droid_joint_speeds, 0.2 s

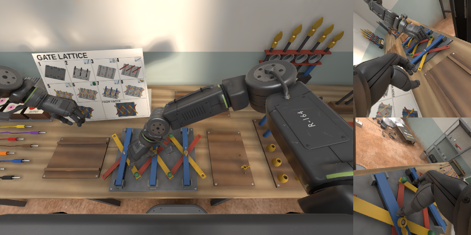R joints 85 5 -116 100 105 -32 -40, 309 129 50, 0 0 -100, -50 86 0, 53, tips 17 -6 104, 13 83 106, 5 37 63, -8 34 55, -18 33 50. L joints 98 81 -112 98 127 -69 -85, 414 362 150, 0 0 -100, 0 100 0, 20, tips 13 -23 104, 20 -56 105, 6 -56 105, -8 -34 56, -18 -33 50. Torso joints 737. Base. Head 0 55. Camera 126 2 596, 57 0 -82, 0 -100 0

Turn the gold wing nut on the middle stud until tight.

[-0.10, -0.02, 0.10, -0.20, 0.10, -0.14, -0.19, 0.40, -0.003, 0.007, 0.002, 0.000, 0.000, 0.000, 0.000, 0.000, 0.000, 0.000, 0.000, 0.000, 0.000, 0.000, 0.000, -0.01, -0.01, -0.01, -0.01, 0.00, 0.01, -0.01, 0.75, 0.000, 0.000, 0.000, 0.000, 0.000, 0.000, 0.000, 0.000, 0.000, 0.000, 0.000, 0.000, 0.000, 0.000, 0.000, 0.005, 0.000, 0.000, 0.00, 0.00, 0.00]
